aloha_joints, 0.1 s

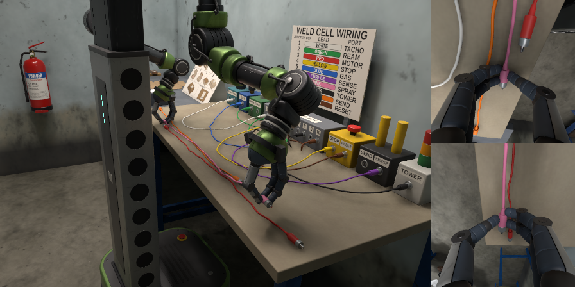R joints 88 -5 90 -40 -88 -86, 21 -566 69, 0 0 -100, 100 0 0, 7, tips 0 -14 144, 12 11 145, -12 10 146. L joints -4 -36 102 3 -106 4, 117 213 15, 0 0 -100, -100 0 0, 8, tips 0 15 143, 12 -10 145, -12 -11 145. Torso joints 813. Base. Camera -402 -1035 436, 49 79 -37, 85 -52 2
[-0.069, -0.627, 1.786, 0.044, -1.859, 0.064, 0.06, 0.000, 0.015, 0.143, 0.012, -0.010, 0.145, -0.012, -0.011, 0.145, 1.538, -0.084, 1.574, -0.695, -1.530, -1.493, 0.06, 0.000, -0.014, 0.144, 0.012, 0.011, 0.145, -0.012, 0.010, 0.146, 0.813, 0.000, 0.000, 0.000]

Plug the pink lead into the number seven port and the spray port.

[-0.067, -0.655, 1.858, 0.043, -1.884, 0.052, 0.00, 0.000, -0.011, 0.129, 0.012, 0.011, 0.135, -0.012, 0.010, 0.135, 1.508, -0.114, 1.606, -0.695, -1.529, -1.499, 0.00, 0.000, 0.004, 0.135, 0.012, -0.003, 0.139, -0.012, -0.004, 0.139, 0.813, 0.000, 0.000, 0.000]
